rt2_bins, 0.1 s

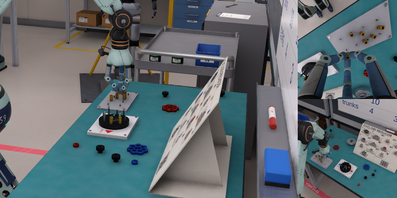R 403 222 74, 1 1 -100, 80 61 1, 7, tips 0 -10 146, 11 6 146, -10 6 146. Base. Camera 957 -1376 656, -25 90 -34, 96 28 5

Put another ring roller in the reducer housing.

0 138 108 133 128 128 118 255 128 128 128 128 128 128 128 128 128 128 128 128
